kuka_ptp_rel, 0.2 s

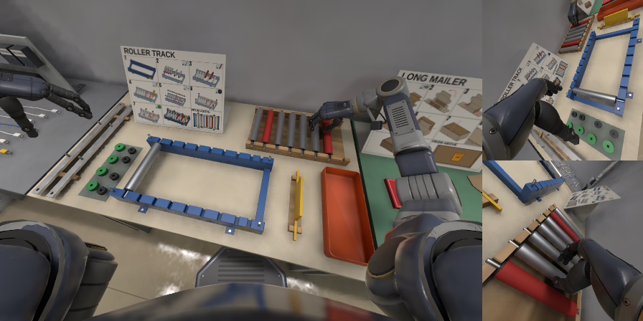R joints 47 66 -54 51 91 -87 -86, 590 -315 67, 18 8 -98, 20 97 11, 33, tips 15 23 124, 23 71 125, 6 71 125, -10 40 66, -21 39 60. L joints 80 86 -52 72 108 -106 -53, 414 448 264, 0 0 -100, -58 82 0, 96, tips 15 12 123, 21 -106 124, 4 -106 125, -13 -107 122, -28 -104 102. Torso joints 510. Base. Head 0 56. Camera 104 1 559, 56 0 -83, 0 -100 0

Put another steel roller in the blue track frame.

R: PTP_REL {A1 -0.03, A2 -0.15, A3 -0.04, A4 0.19, A5 -0.08, A6 0.12, A7 0.12}
R: GRIP(33.0)
